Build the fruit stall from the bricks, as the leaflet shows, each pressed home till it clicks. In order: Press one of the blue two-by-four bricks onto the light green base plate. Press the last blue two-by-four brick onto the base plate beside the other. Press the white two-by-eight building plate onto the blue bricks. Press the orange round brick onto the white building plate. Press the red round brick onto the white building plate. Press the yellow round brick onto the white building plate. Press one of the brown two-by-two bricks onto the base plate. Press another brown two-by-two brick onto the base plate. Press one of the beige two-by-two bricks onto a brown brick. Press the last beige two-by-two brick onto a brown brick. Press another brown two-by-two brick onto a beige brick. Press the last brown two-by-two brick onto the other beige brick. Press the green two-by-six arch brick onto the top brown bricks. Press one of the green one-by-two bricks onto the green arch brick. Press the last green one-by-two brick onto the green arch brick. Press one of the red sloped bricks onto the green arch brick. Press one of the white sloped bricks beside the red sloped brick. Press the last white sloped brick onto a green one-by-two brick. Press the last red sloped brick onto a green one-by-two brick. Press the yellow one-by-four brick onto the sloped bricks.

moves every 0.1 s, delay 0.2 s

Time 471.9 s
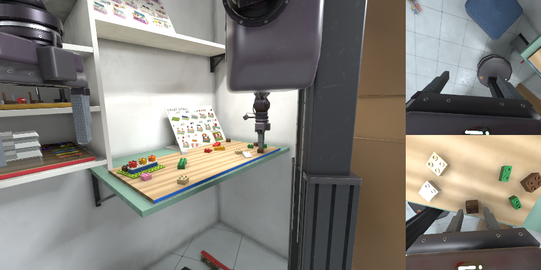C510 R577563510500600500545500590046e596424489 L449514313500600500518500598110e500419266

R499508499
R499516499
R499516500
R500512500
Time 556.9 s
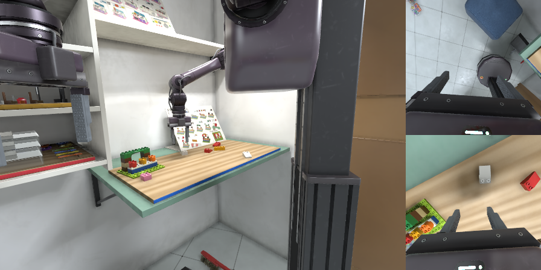C510 R475553498500600499586501550062e542450516 L449514313500600500518500598110e501420266

R546509537500474500500
R544510535500475500500
R540512531500477500500
R528515521501484500500
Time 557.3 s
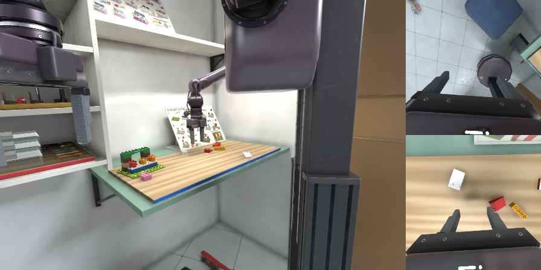C510 R496557515500600500560500580062e563454514 L449514313500600500518500598110e501420266

R515515512501491500500
R506509505
R502502500500499500500
R501499499
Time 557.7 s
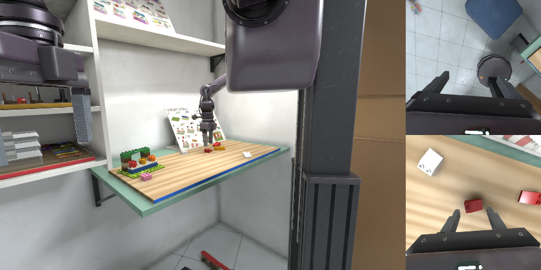C510 R506563523500600500542500591062e568454513 L449514313500600500518500598110e501420266

hold
hold
hold
R499499499
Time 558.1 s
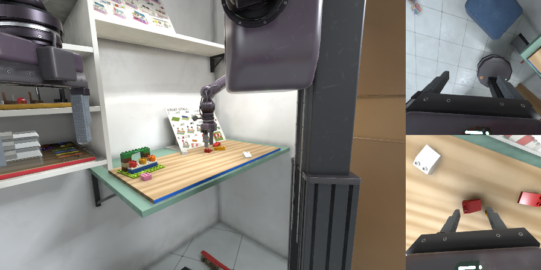C510 R506563523500600500541500591062e568453513 L449514313500600500518500598110e501420266

R498499498
hold
hold
hold
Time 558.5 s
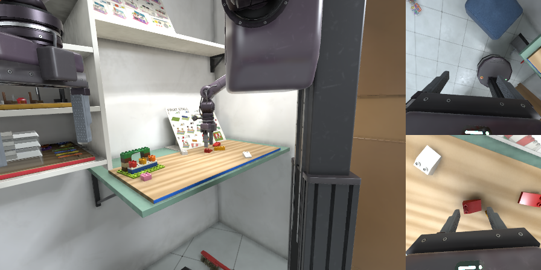C510 R506563523500600500542500591062e567453513 L449514313500600500518500598110e501420266

R501509499500499500500
R500518499
R500518500
R500513500
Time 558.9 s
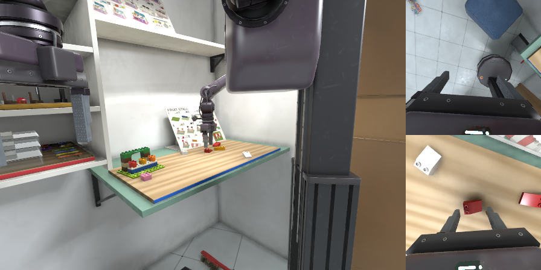C510 R506565523500600500541500591062e566453513 L449514313500600500518500598110e501420266

R500507499
R501503498
hold
hold
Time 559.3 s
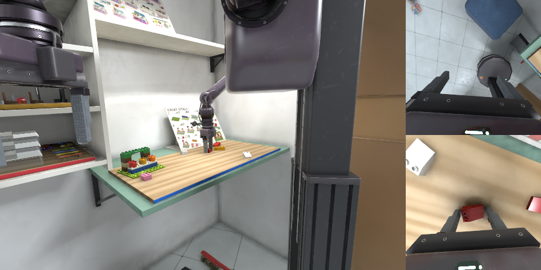C510 R505572523500600500541500591062e561453514 L449514313500600500518500598110e501420266

R501499500500500500460
R501499500500500500460
R501499499500499500460
R501499499
hold
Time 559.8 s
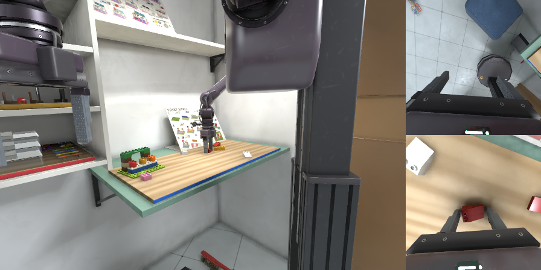C510 R505572523500600500541500591062e561453514 L449514313500600500518500598110e501420266

R501499500500501500460
R500499500500501500490
R500500499500500500490
R501501499500500500490
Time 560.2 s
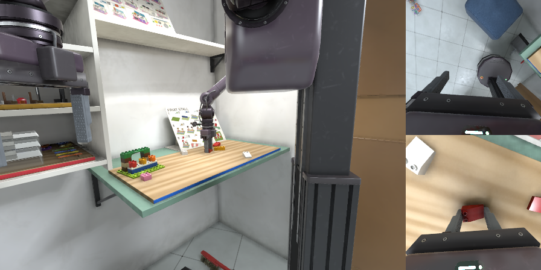C510 R506572523500600500541500591047e561453514 L449514313500600500518500598110e501420266

hold
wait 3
R501486499
R499472498500501500500e514497498
R490468491500507500500e507496499
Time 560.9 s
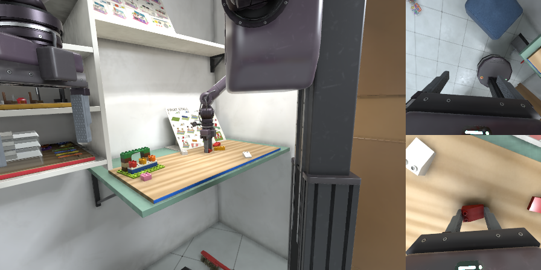C510 R506571523501600500541500591047e561453514 L449514313500600500518500598110e501420266

R480473481500515500500
R466480472500522500500
R458487467500528500500
R454489465500531500500
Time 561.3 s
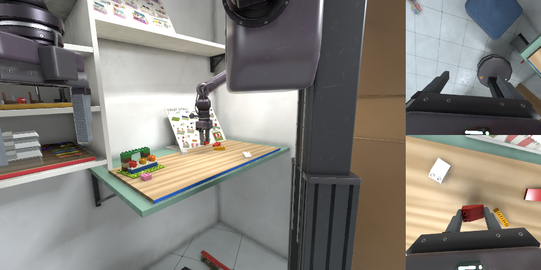C510 R499559517500600500555500583047e564452514 L450514313500600500518500598110e501420266

R455490464500531500500
R457490464500531500500
R457490464500531500500
R456489464500531500500
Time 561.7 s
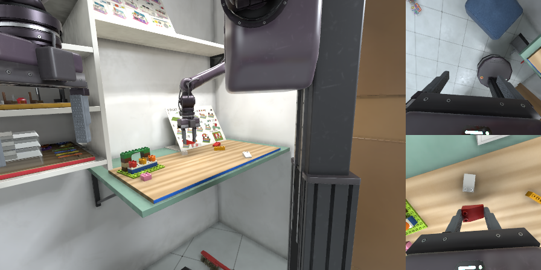C510 R478554502500600500586500550047e546452516 L449514313500600500518500598110e501420266

R456489464500531500500e449497489
R457490464499531500500e450499485
R456490464500531501500e451500481
R457490464500531501500
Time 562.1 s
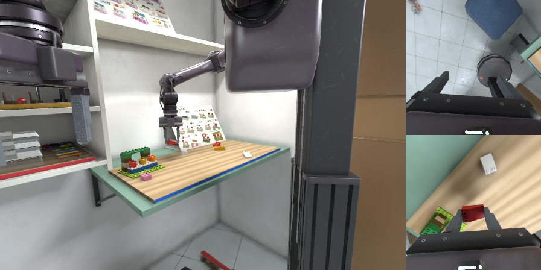C510 R455549484500600499600500499047e518452512 L449514313500600500518500598110e501420266

R456490465500530501500
R459493467499529500500e455496470
R463496470499526500500e459491469
R474502480500518501500e471494475
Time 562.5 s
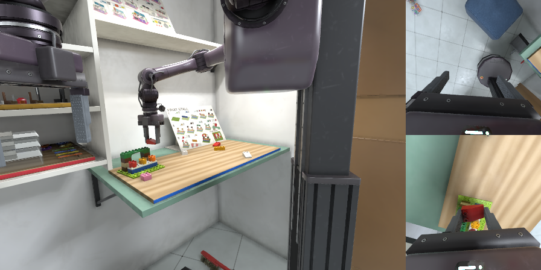C510 R436546469500600499589499455047e498451501 L449514313500600500518500598110e501420266

R486509489500511501500 Le498500501
R495508496500506500500e491505490
hold
R501498501
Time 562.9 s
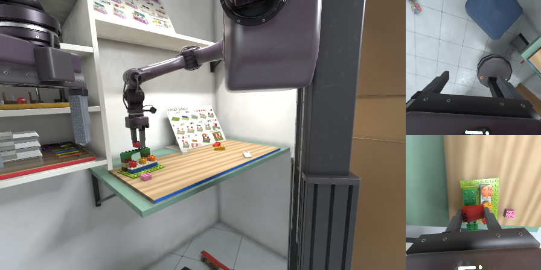C510 R428549462500600499578499438047e489451493 L449514312500600500518500598110e501420265

hold
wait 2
R502499501
R502499502
hold
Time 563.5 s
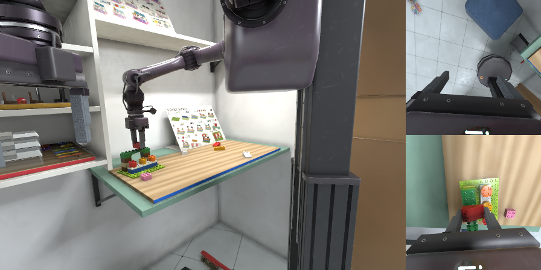C510 R427548462500600499578500438047e489451493 L449514312500600500518500598110e501420265

hold
hold
R501502500
R501504500500499501500
R502505501
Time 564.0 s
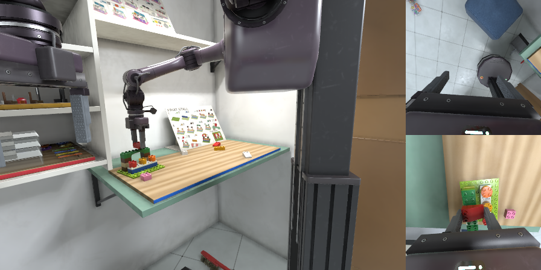C510 R428548463500600499578500438047e489451493 L449514312500600500518500598110e501420265

R502505501
R502507501
R501509500
R501509500
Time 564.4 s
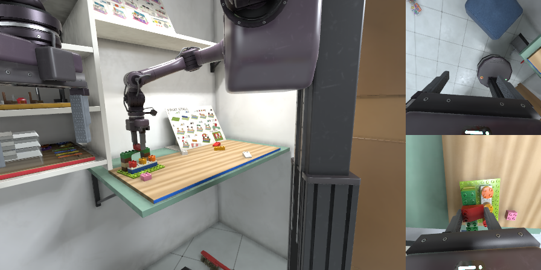C510 R428550463499600500579500438047e489452493 L449514312500600500518500598110e501420265

hold
hold
R501504501
R502500501500500500510
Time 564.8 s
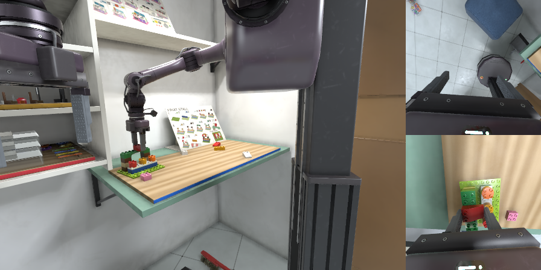C510 R428551463499600500579501438047e489453493 L449514312500600500518500598110e501420266

hold
hold
hold
R502496500
